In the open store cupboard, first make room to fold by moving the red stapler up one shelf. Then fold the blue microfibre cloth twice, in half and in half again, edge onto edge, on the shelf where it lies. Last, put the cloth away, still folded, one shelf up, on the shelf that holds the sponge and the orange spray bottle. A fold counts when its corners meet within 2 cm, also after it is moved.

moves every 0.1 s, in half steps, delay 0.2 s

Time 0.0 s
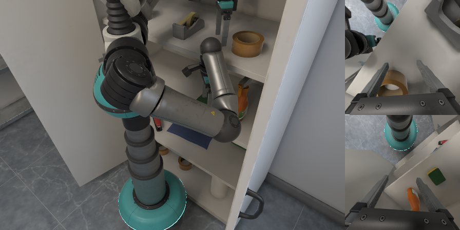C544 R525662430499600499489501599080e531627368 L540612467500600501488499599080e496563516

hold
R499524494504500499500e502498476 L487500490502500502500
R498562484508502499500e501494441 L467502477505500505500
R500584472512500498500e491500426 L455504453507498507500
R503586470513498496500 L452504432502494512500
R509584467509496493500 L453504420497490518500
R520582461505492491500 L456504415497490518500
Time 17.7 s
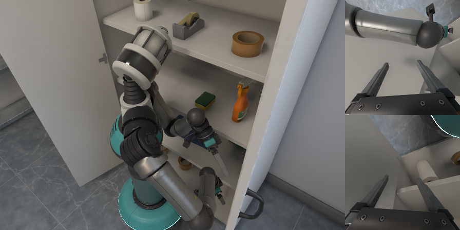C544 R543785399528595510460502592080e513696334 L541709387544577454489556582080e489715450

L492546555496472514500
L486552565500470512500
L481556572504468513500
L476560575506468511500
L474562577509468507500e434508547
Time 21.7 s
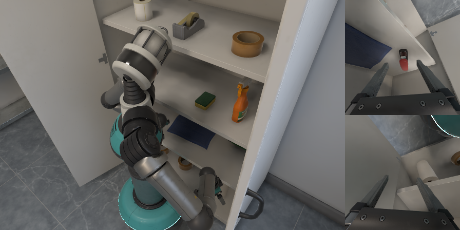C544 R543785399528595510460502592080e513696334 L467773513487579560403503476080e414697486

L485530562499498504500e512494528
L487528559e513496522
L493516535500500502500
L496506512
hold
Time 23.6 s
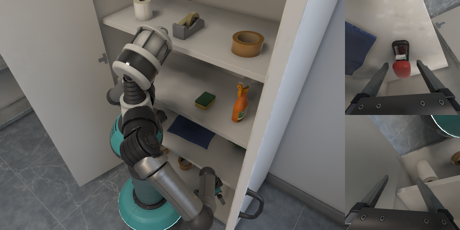C544 R543785399528595510460502592080e513696334 L461789534484579559404500473080e419699492

hold
L500500500500500500493
hold
L500500500500500500493
hold
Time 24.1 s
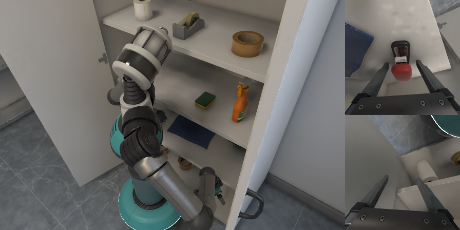C544 R543785399528595510460502592080e513696334 L461790535484580558404501473073e419699492

L500500500500500500493
hold
L500500500500500500493
hold
L500500500500500500493
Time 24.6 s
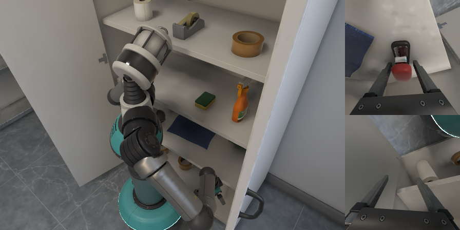C544 R543785399528595510460502592080e513696334 L461790535484580558404501473055e419699492

hold
L500500500500500500493
hold
L500500500500500500493
hold
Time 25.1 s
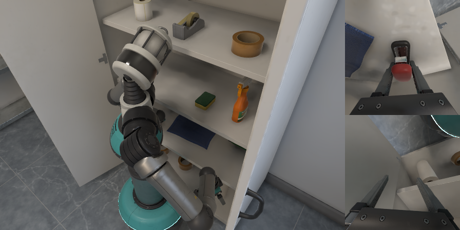C544 R543785399528595510460502592080e513696334 L461790535484580558404501473039e419699492

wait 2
L500500500500500500493
L500496498500500500504
L498484490
L491470478502498500500e482484501
L484464457504494501500
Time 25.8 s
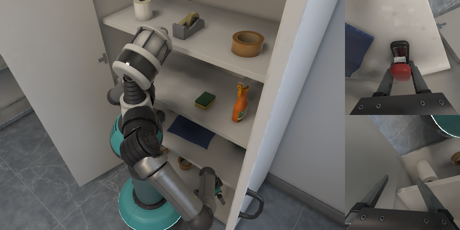C544 R543785399528595510460502592080e513696334 L461789534484580558404501473037e418698492

L481462438504488503500
L478464430504486503500
L477466428504486501500e477500462
L475468425502486500500e477498462
L475470423498486500500e480498461
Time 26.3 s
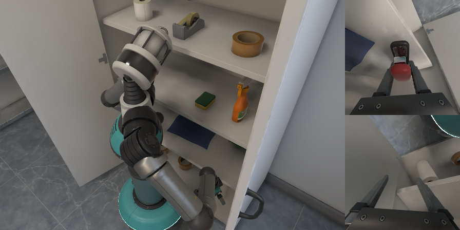C544 R543785399528595510460502592080e513696334 L455779517478578559407501463037e412696484

L475472423494484499500e478494460
L475472423492484499500e478492460
L475474421490484499500e478490458
L477476428490484499500e480490461
L485486455492490499500
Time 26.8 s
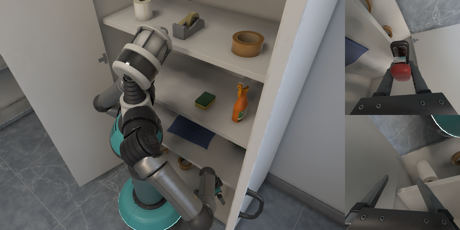C544 R543785399528595510460502592080e513696334 L449771496471581550413499450037e405694473

hold
hold
L502498500
hold
hold
R500496500 L500496500
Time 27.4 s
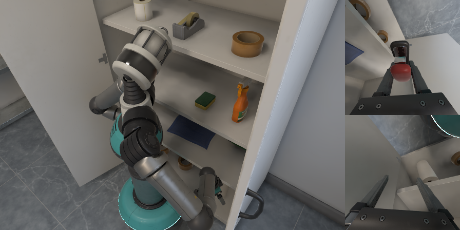C544 R543785399528595510460502592080e513696334 L447769490469583546416498446037e403693470

R500488500e500488500 L500488500e500490500
R500480500e500478500 L500478500e502478500
R500472500e500470502 L500472500e502470500
R500466500e500466500 L500466500e500466500
R500460500e500462498 L500458500e500462500
